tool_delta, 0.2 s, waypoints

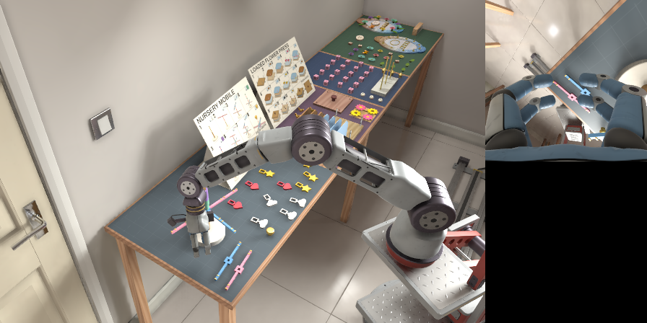R -132 1132 898, 6 97 -24, -22 25 94, 35, tips 18 -25 131, 18 26 130, -18 25 130, -18 -25 130. Base. Camera 2047, 0 64 76, 100 0 0

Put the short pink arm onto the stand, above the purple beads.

R461476551493493469501t500500500i500500501m500500500r500500500 B500500500
